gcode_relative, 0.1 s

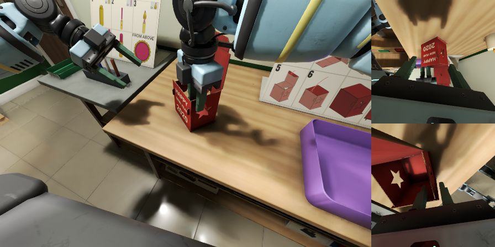R 512 60 896, 0 -2 -100, -75 -66 1, 31. L 547 264 935, 6 -78 -62, 97 -11 24, 80. Base. Head 14 51. Camera 234 19 1146, 61 16 -77, 25 -97 0

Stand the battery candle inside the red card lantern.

T1 G91 G1 X-2.3 Y-2.5 Z14.0 A0.7 B0.2 C-0.2 S30.5
T2 G91 G1 X9.3 Y2.3 Z-0.5 A5.5 B0.4 C0.0 S80.1
